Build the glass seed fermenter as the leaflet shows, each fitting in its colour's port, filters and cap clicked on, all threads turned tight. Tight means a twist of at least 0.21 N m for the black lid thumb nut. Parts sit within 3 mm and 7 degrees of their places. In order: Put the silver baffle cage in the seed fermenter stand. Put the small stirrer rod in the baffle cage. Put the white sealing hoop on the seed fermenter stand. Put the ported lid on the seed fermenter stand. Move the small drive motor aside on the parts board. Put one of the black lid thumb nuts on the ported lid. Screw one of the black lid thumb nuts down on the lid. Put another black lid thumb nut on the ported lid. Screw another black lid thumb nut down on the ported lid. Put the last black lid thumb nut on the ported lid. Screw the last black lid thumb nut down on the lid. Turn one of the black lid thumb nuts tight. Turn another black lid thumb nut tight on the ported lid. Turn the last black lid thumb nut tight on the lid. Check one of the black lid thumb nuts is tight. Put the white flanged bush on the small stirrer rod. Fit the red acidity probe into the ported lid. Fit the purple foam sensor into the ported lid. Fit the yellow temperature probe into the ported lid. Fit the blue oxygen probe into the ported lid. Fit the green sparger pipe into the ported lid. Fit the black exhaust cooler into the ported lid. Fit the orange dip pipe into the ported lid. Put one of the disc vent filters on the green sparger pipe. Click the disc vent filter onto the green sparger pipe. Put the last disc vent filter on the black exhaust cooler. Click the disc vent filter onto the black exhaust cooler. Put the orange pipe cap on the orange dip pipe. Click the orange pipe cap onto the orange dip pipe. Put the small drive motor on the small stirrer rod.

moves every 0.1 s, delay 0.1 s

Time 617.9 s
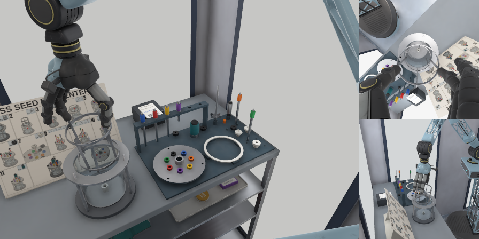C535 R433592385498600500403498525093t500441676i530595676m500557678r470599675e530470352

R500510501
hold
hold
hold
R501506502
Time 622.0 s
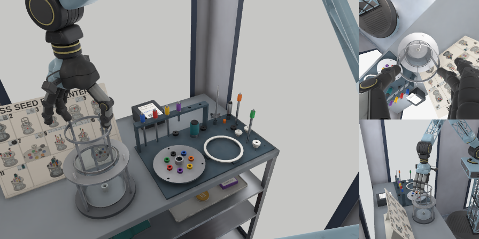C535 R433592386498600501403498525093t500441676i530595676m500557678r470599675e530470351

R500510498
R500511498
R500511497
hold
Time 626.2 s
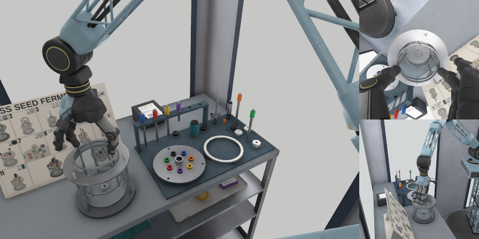C535 R433617386498600500403498525093t500441676i530595676m500558678r470599675e524480360

R501501500
hold
hold
hold
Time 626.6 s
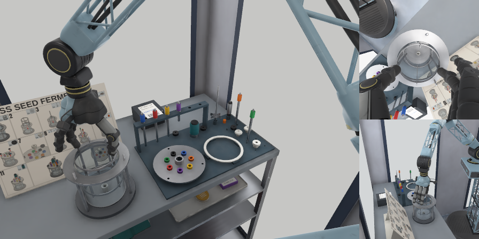C535 R433617386498600500403498525093t500441676i530595676m500558678r470599675e524480360

R501503500
R500506500
R500509500
R500509500
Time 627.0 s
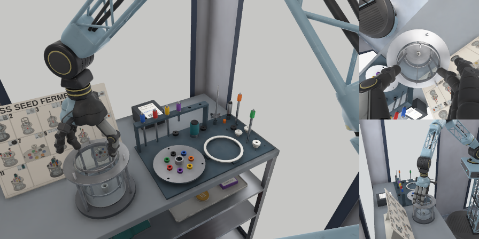C535 R433619386498600500403498525093t500441676i530595676m500558678r470599675e523481360

R501509500
R501508500
R501507500
R500505500
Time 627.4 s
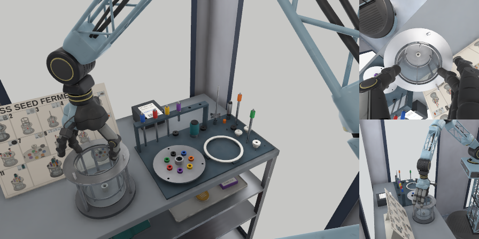C535 R433623386498600500403498525093t500441676i530595676m500558678r470599675e522483361

R500503500
R500502499
R501501499
hold
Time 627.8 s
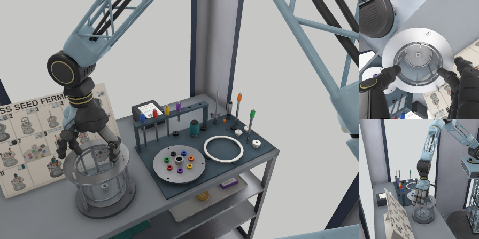C535 R433624386498600500403498525093t500441676i530595676m500558678r470599675e521484362

hold
R501501500t500518499i500502499m500470497r500502499
Rt500507500i500514492m500485500r500512493
Rt500494500i500524486m500503500r500515490
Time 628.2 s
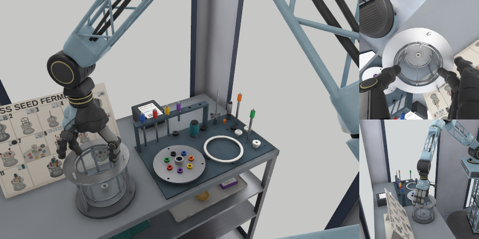C535 R433624386498600500403498525093t500442676i530596676m500558678r470600674e521484362

Rt500489500i500522486m500509500r500521485
Rt500487500i500516489m500511500r500516488
Rt500485499m500513499r500511491
Rt500483498i500509492m500515499
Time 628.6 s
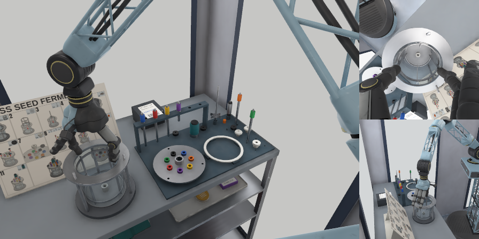C535 R433624386498600501403498525093t500441677i530618663m500557679r470622659e521484361

Rt500481497i500505496m500518498r500502498
Rt500479497i500505496m500520498r500504497
Rt500477496m500522497
Rt500475496m500524497r500502498
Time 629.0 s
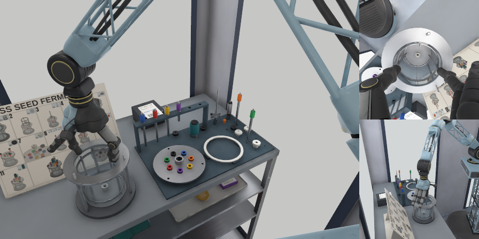C535 R433624386498600501403497525093t500441677i530624658m500557679r470624658e521483361

Rt500473495m500526497r500501499
Rt500472494m500528496
Rt500470494m500530496
Rt500468493m500532495
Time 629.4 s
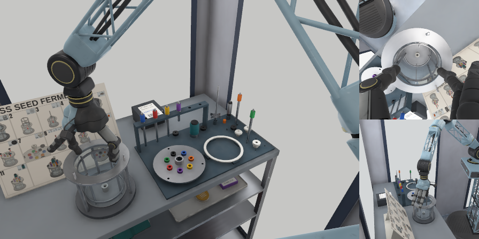C535 R432624386497600501403497525108t500438676i530623658m500569678r470625657e521483361

Rt500470493m500496500
Rt500471493m500484502
Rt500470493m500483503
Rm500490502
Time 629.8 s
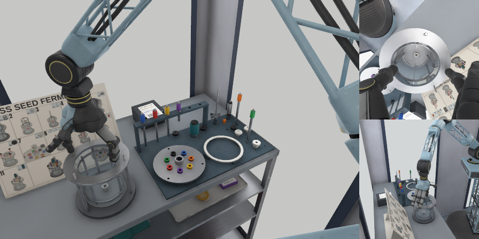C535 R431624386497600501403497525117t500434675i530623658m500574677r470625657e521484362

Rt500470494
hold
R509500499t500486499m500497500
R509496499t500497500m500494500
R509490499t500502500m500491500
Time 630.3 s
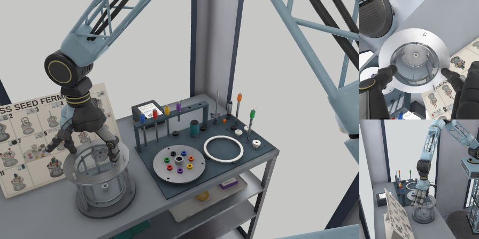C535 R431624386497600501403497525109t500434676i530623658m500567678r470625657e521483361

R506483499t500504499m500489500
R505477504t500511500m500488500
R515476514t500511500m500488500
R528477525t500509500m500488500e529489502
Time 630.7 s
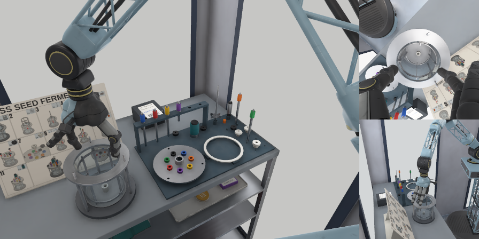C535 R434618386498600501403498525096t500436676i530623658m500556678r470625657e524480360

R538483533500500501500t500507500m500488500e534492506
R542489537t500506500m500488500e536495507
R545492540t500507500m500488500
R546492539500501500500t500509500m500488500
